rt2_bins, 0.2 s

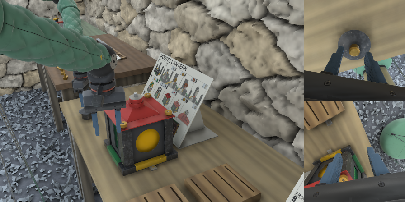R 448 -524 232, 0 1 -100, -97 24 0, 50. L 507 11 81, -1 0 -100, -57 -82 0, 42. Camera 250 -1221 660, 40 81 -43, 89 -46 -4

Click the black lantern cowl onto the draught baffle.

0 128 128 128 128 128 128 139 128 128 119 128 128 128 157
